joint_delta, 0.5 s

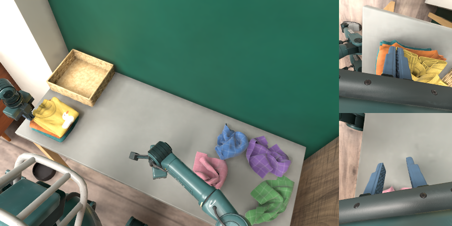R joints 130 49 -120 125 -71 71 -53, 375 -171 893, 8 8 -99, 86 50 12, 40. L joints 123 85 -122 109 96 -89 -67, 377 422 837, 1 -7 -100, 100 -1 1, 3. Torso joints 250. Base. Camera 75 -297 1911, 46 15 -88, 39 -92 5

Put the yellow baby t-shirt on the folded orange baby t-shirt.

L507516509514498482502502 B500500500
